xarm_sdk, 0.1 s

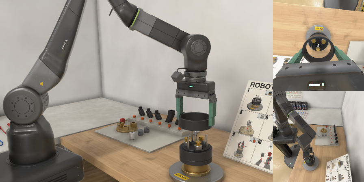R 405 -402 188, 0 1 -100, 0 100 1, 103. Base. Camera -394 -896 466, 72 67 -19, 67 -74 -4
arm.set_servo_cartesian([404.8, -402.0, 187.9, 179.6, -0.3, -179.9])
arm.set_gripper_position(794)
base.move(0.0, 0.0, 0.0)

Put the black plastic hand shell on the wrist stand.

arm.set_servo_cartesian([404.2, -403.0, 184.5, 179.9, 0.0, -179.9])
arm.set_gripper_position(718)
base.move(-0.1, -0.1, 0.0)
